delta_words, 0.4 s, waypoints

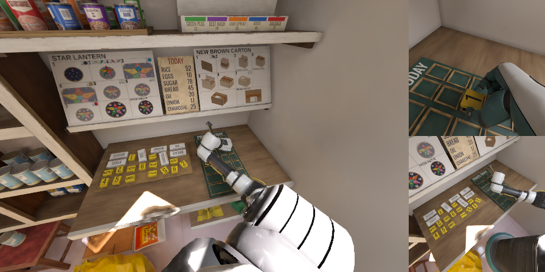R 110 605 612, -9 89 46, 97 -2 23, 17, tips 15 25 124, 15 69 125, 6 45 63, -10 42 56, -22 41 51. Base. Head -45 40. Camera 660, 0 65 76, 100 0 0

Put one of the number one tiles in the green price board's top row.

R left 17 down 9 away 89 tipaway 0 close 15t501511498i501489498m500500500r500500500l501500500 B500500500
